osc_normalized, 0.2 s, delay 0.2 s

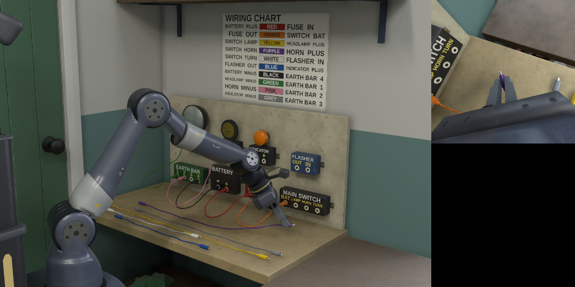R 597 -304 836, 34 -43 -83, -78 -62 0, 10. Base. Camera -749 -1180 1432, 74 63 -22, 65 -76 0

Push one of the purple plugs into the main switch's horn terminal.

[0.083, 0.015, 0.026, 0.001, 0.001, 0.230, 0.99, 0.000, 0.000, 0.000]
